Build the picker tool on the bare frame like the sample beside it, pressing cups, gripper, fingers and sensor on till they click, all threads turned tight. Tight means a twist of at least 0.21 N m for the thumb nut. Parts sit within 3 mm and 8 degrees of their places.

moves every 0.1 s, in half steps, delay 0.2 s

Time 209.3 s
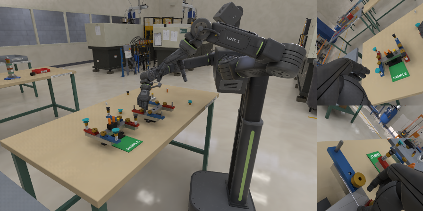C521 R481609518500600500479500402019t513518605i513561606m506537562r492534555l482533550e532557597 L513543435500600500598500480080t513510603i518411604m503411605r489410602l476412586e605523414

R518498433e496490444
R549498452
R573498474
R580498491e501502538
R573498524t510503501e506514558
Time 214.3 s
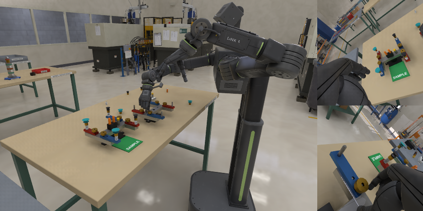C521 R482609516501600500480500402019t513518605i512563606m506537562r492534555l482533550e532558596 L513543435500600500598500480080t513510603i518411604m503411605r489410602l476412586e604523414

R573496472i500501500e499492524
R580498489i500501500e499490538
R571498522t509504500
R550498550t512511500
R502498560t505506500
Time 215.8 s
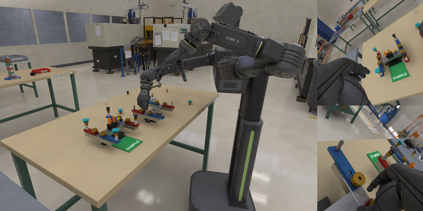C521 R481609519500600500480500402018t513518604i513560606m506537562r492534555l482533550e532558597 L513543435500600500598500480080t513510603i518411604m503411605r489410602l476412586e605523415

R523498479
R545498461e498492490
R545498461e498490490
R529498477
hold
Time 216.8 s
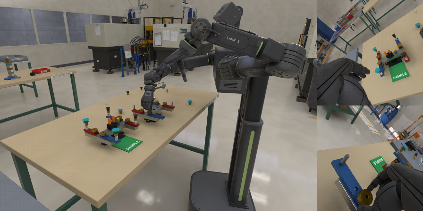C521 R487609512500600500479500402019t513518604i512561605m506537562r492534555l482533550e532556596 L513543435500600500598500480080t513510603i518411604m503411605r489410602l476412586e605523414

R502500500500480500500
hold
hold
hold
R504498502
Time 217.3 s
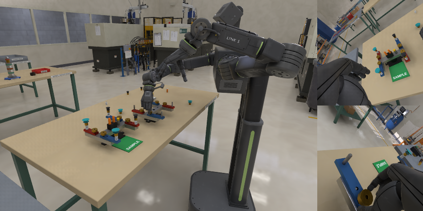C521 R487609512500600500488500401019t513518604i512561605m506537562r492534555l482533550e532558594 L513543435500600500598500480080t513510603i518411604m503411605r489410602l476412586e605523414

hold
Rt500505500i500496500
hold
Rt500505500i500496500
Rt500499500i500495500
Rt500508498i501492498
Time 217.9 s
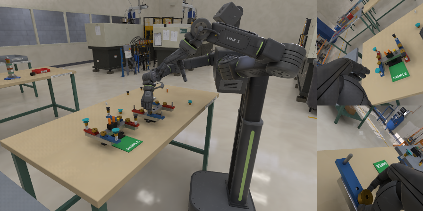C521 R487609512500600500489500401014t513521605i512558605m506537562r492534555l482533550e532558594 L513543435500600500598500480080t513510603i518411604m503411605r489410602l476412586e605523414

Rt502525491i504477491m500500498r500500498l500500498
Rt505538481i507465481m500500497
Rt505540478i507463478r500500497
R502498502500504500500t504540478i507463478m500500497l501500498
R502498500500514500500r500500498
R502498500500524500500t504539479m500500497r500500498l500500498
R504498500500528500500r500500498l500500498
R502498500498530500500
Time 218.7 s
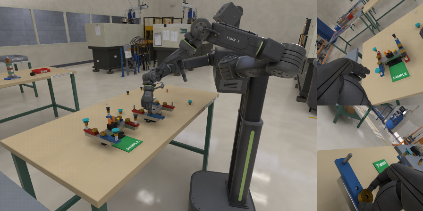C521 R487609512500600500486500401010t513523604i513556605m506537558r492533552l483533547e532557595 L513543435500600500598500480080t513510603i518411604m503411605r489410602l476412586e605523414

R502498502498530500500t507539478m500500498r500500498l500500498
R502498502500530500500
R502498502500530500500e496478504
R500498502500530500500m500501498r500501499l500501499
R500498502500530500500
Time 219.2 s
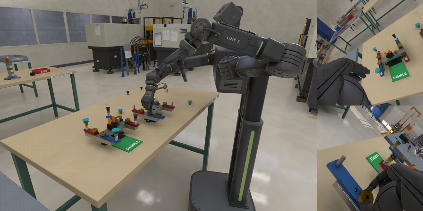C521 R487609512500600500466500406010t510523604i514556605m506537555r492533549l482533544e532555598 L513543435500600500598500480080t513510603i518411604m503411605r489410602l476412586e605523414

R500498502500530500500
R500498502500530502500t512539478r500501499l500501499
R500498502500532502500
R500498502500532500500
R500498502500532500500
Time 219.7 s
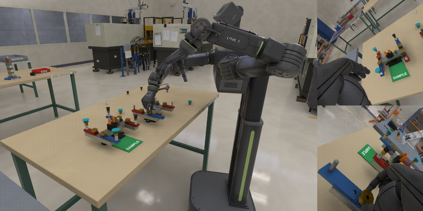C521 R487609512500600500447500415010t508524604i514556605m506538553r492534548l482534543e531552598 L513543435500600500598500480080t513510603i518411604m503411605r489410602l476412586e605523414

R500498502500530500500t513540478r499501499
R500498502500530500500
R500498502500530500500t514540477i506463478
R500498502500532500500e498492486
R500498502502532500500e500498488
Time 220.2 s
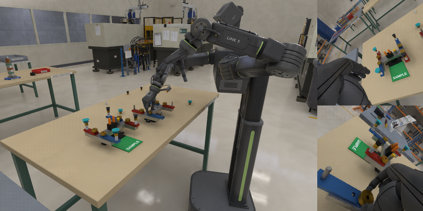C521 R487609512500600499430500429010t508524604i515555605m506538553r491536547l482535542e531551598 L513543435500600500598500480080t513510603i518411604m503411605r489410602l476412586e605523414

R500498502502532502500e499512484
R500498502500532500500t515540477e504532490
R500498502500528500500e504534488
R502498500500522500500i507464479
R502498498500516502500e504522490
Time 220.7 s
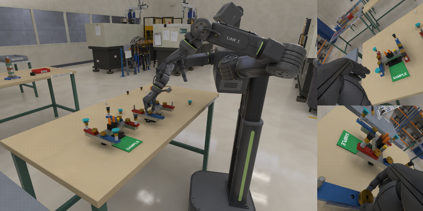C521 R487609512500600500416500446011t512523604i514555605m506538553r491536547l482535542e531552596 L513543435500600500598500480080t513510603i518411604m503411605r489410602l476412586e604523414

R504498498500512502500
R504498498500510500500e504520494
R502498498500510500500e504518494
R502498498500514500500t505540477i508464480
R502498498500520500500
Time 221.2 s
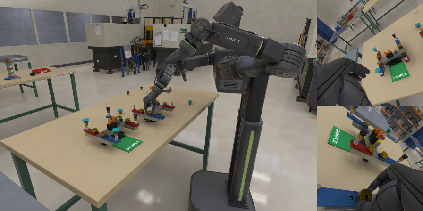C521 R487609513500600500410500456011t517523604i513555605m506538553r491536547l482535542e532556595 L513543435500600500598500480080t513510603i518411604m503411605r489410602l476412586e605523414

R502498498500526500500
R502498498500530500500
R502498498500528500500
R502498500500522500500
R500498500500516500500
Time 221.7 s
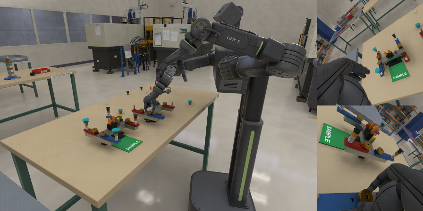C521 R487609512500600500405500469011t515523604i513555605m506538553r491536547l482535542e532559592 L513543435500600500598500480080t513510603i518411604m503411605r489410602l476412586e605523414

R500498500500512500500
R500498500500510500500
R500498500500510500500
R500498500500512500500
R500498500500512500500
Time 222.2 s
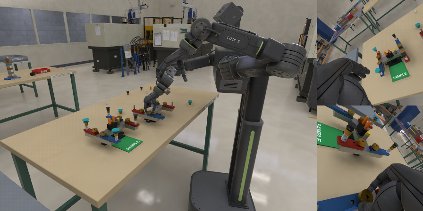C521 R487609512500600500402500481011t514523604i513556605m506538553r491536547l482535542e532559590 L513543435500600500598500480080t513510603i518411604m503411605r489410602l476412586e605523414

R500498500500512500500
R500498500502510500500
R500498500502510500500
R500498500500510500500
R500498500500512500500
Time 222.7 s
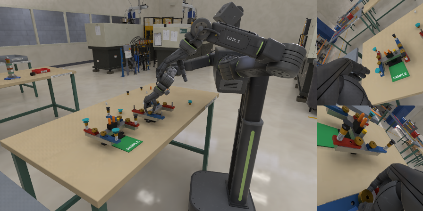C521 R487609512500600500401500488011t513523604i513556605m506538553r491536547l482535542e532560589 L513543435500600500598500480080t513510603i518411604m503411605r489410602l476412586e604523414

R500498500500512500500e500494488
R500498502500512500500
R500498502500512500500e498486490
R500498502500512500500
R500498502500512500500e498484488
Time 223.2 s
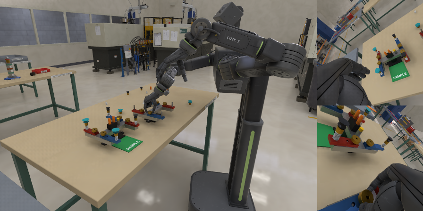C521 R487609512500600500400500495011t512523604i513556605m506538553r491536547l482535542e532559587 L513543435500600500598500480080t513510603i518411604m503411605r489410602l476412586e604523414

R500498502502514500500
R500498502502520500500e497472478
R500498502500526500500e495462468
R500498502500530500500e497454466
R500498502500532500500e499452462
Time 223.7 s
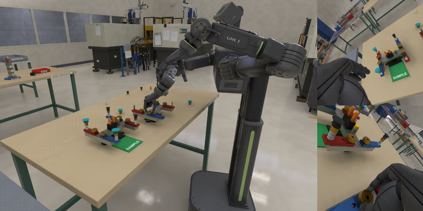C521 R487609512500600500400500504011t511523604i513556605m506538553r491536547l482535542e532556585 L513543435500600500598500480080t513510603i518411604m503411605r489410602l476412586e604523414

R500498502502532500500e503452460
R500498504502528500500t515540477e503462464
hold
hold
hold
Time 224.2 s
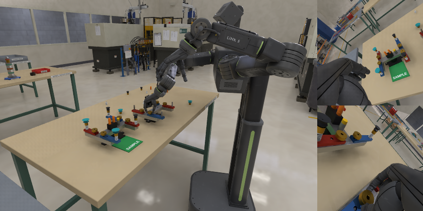C521 R487609512500600500403500524011t508523604i514556605m506538553r491536547l482535542e531547578 L513543435500600500598500480080t513510603i518411604m503411605r489410602l476412586e605523414

hold
Rt516541476i507464479
R502498502500500500500
hold
Rt517541476
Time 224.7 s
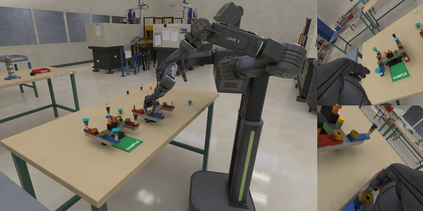C521 R487609512500600500404500527011t509523604i514555605m506538553r491536547l482535542e531546577 L513543435500600500598500480080t513510603i518411604m503411605r489410602l476412586e604523414

hold
R502498502500500500500
hold
hold
hold
